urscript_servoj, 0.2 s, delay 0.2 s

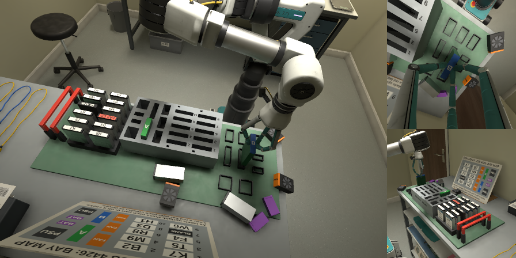R joints 110 33 -99 120 101 -84 -3, 497 -42 961, 0 0 -100, 1 100 0, 10, tips 0 -18 198, 3 7 195, -5 7 196. Torso joints 312. Base. Camera 870 -250 1538, -56 -1 -83, -16 98 10
servoj([1.9147, 0.5706, -1.7259, 2.0964, 1.7700, -1.4582, -0.0602])
rq_move(241)
set_thumb([0.000, -0.018, 0.198])
set_index([0.003, 0.007, 0.195])
set_middle([-0.005, 0.007, 0.196])
set_torso([0.312])
set_base([0.000, 0.000, 0.0000])

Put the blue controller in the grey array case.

servoj([2.0744, 0.6793, -1.6275, 2.0945, 1.9725, -1.5963, -0.1462])
rq_move(209)
set_thumb([0.000, 0.016, 0.185])
set_index([-0.015, -0.020, 0.181])
set_middle([0.016, -0.021, 0.181])
set_torso([0.311])
set_base([0.000, 0.000, 0.0001])
